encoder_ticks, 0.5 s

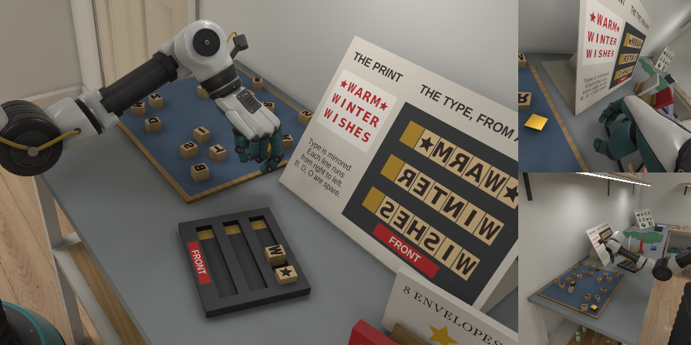R joints 41 10 73 -25 -93 57, 582 -405 78, 0 0 -100, 38 -92 0, 29, tips 15 25 125, 23 69 126, 6 69 125, -10 40 66, -22 39 60. Torso joints 312. Base. Camera 66 -984 635, 54 59 -60, 77 -64 6
2517,2163,2878,1767,996,2699,29,15,25,125,23,69,126,6,69,125,-10,40,66,-22,39,60,312,0,0,2048

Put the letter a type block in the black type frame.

2546,2057,2862,1827,1132,2410,29,15,25,125,23,68,126,6,69,125,-10,40,65,-21,39,60,312,0,0,2048
